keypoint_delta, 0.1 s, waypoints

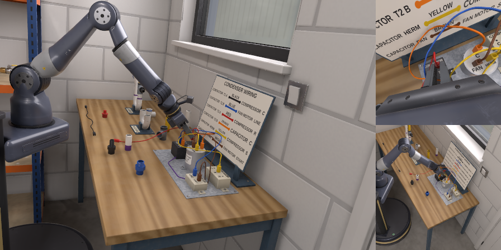R 62 410 1191, 63 76 16, 25 0 -97, 11. Base. Camera 517, 4 30 95, 99 -12 0

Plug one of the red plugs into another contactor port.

R500509499502500490497500511 B500500500
